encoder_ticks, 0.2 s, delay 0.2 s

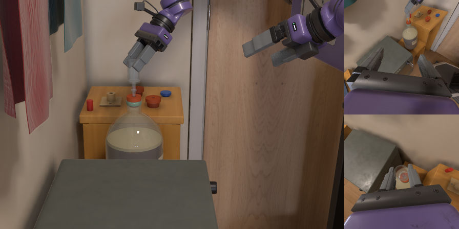R joints 143 -10 10 103 129 -11 51, 629 -84 206, 65 28 -71, 40 -92 0, 35. L joints 124 114 71 137 96 66 -70, 412 281 317, 55 -63 -55, -84 -42 -35, 94. Torso joints 771. Camera 860 1243 583, -23 -90 -36, -97 24 2
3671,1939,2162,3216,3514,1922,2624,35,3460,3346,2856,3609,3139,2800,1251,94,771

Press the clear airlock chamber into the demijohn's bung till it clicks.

3644,1903,2140,3207,3553,1890,2625,25,3460,3346,2857,3610,3139,2800,1251,94,771
